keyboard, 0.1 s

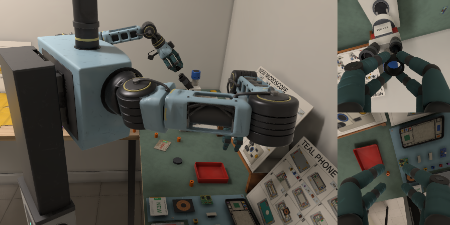R 242 502 782, 0 100 0, -13 0 -99, 27, tips 19 -21 131, 19 22 131, -19 21 131, -19 -22 131. L 73 415 1302, 65 75 10, 7 -18 98, 9, tips 19 12 130, 19 -13 130, -19 -10 130, -19 11 130. Base. Camera 1530, 3 46 89, 100 -7 0

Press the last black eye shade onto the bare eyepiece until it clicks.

L> f1 x9
